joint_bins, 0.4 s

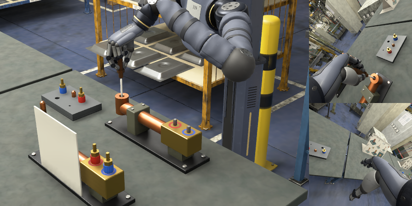R joints 113 55 -71 114 -94 100 -123, 474 -224 334, 0 0 -100, 100 0 0, 96, tips 15 -12 123, 21 106 124, 4 106 125, -13 107 122, -28 104 102. L joints 75 68 -49 127 70 -90 47, 478 272 213, 6 3 -100, -99 10 -5, 5, tips 16 -36 124, 24 -54 125, 7 -59 126, -10 -43 56, -22 -42 51. Torso joints 652. Camera 861 1681 822, -29 -84 -46, -94 34 -1

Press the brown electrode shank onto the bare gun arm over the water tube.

128 128 128 128 128 128 128 255 128 128 128 128 128 128 128 128 128 128 128 128 128 128 128 115 133 123 134 117 139 131 0 128 128 128 128 128 128 129 129 127 128 128 128 128 128 128 128
